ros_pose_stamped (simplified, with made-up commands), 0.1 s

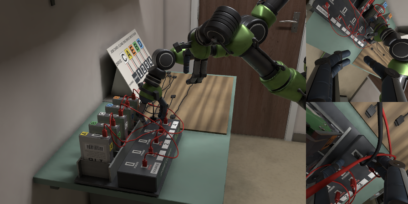R 616 111 90, -6 -11 -99, -63 -76 12, 56, tips 0 -39 144, 12 36 147, -12 31 147. L 467 221 323, 27 -27 -92, 52 -77 37, 31, tips 0 25 145, 12 -24 147, -12 -23 147. Base. Camera 312 1192 690, 25 -87 -43, -96 -27 -2
right_pose: {position: {x: 0.6163, y: 0.1111, z: 0.0902}, orientation: {x: 0.939, y: -0.338, z: -0.011, w: 0.062}}
right_gripper: {position: 0.0555}
right_thumb: {thumb_x: 0.0000, thumb_y: -0.0391, thumb_z: 0.1442}
right_index: {index_x: 0.0115, index_y: 0.0359, index_z: 0.1472}
right_middle: {middle_x: -0.0115, middle_y: 0.0312, middle_z: 0.1468}
left_pose: {position: {x: 0.4669, y: 0.2215, z: 0.3227}, orientation: {x: 0.935, y: 0.297, z: 0.091, w: 0.171}}
left_gripper: {position: 0.0313}
left_thumb: {thumb_x: 0.0000, thumb_y: 0.0248, thumb_z: 0.1455}
left_index: {index_x: 0.0115, index_y: -0.0239, index_z: 0.1467}
left_middle: {middle_x: -0.0115, middle_y: -0.0234, middle_z: 0.1466}
base: {forward: 0.0000, left: 0.0000, turn_left: 0.000}

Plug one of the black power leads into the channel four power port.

right_pose: {position: {x: 0.6167, y: 0.1110, z: 0.0874}, orientation: {x: 0.939, y: -0.338, z: -0.012, w: 0.064}}
right_gripper: {position: 0.0613}
right_thumb: {thumb_x: 0.0000, thumb_y: -0.0431, thumb_z: 0.1452}
right_index: {index_x: 0.0115, index_y: 0.0337, index_z: 0.1472}
right_middle: {middle_x: -0.0115, middle_y: 0.0354, middle_z: 0.1468}
left_pose: {position: {x: 0.4688, y: 0.2219, z: 0.3219}, orientation: {x: 0.935, y: 0.297, z: 0.090, w: 0.171}}
left_gripper: {position: 0.0314}
left_thumb: {thumb_x: 0.0000, thumb_y: 0.0247, thumb_z: 0.1458}
left_index: {index_x: 0.0115, index_y: -0.0242, index_z: 0.1468}
left_middle: {middle_x: -0.0115, middle_y: -0.0235, middle_z: 0.1468}
base: {forward: 0.0002, left: 0.0001, turn_left: 0.000}
